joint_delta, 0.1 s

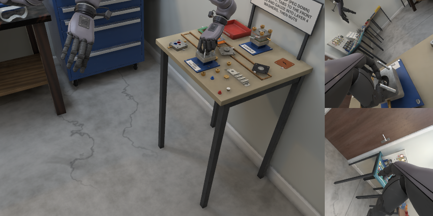R joints -17 26 135 159 94 -157, 339 -368 261, -13 -48 -87, 90 -42 10, 96, tips 15 -12 123, 26 105 124, 5 106 125, -16 106 122, -40 102 103. L joints 1 15 83 58 -80 -103, 389 251 57, 17 -9 -98, 4 100 -8, 3, tips 15 -34 108, 22 -58 110, 5 -45 62, -12 -43 56, -28 -40 51. Torso joints 705. Base. Camera 1108 -761 797, -52 53 -66, 70 72 3

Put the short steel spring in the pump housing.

R500499501500500499500 L499501494501503495498t503489495i499511494m500500500r500500500l500500500 B500500500
